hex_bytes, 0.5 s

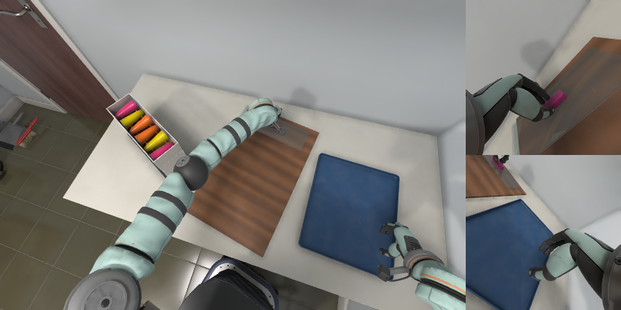R 371 626 33, 0 100 0, 36 0 93, 38, tips 13 14 105, 18 64 105, 3 65 106. L 125 721 473, 0 100 0, -51 0 -86, 12, tips 13 -27 103, 18 -51 104, 3 -53 105. Base. Camera 760, -4 91 42, 100 5 0

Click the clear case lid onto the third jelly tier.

80080080080080080086B800800800800800800800800800805804826800800800CA37F682680F8017E280F80080A80E800800800
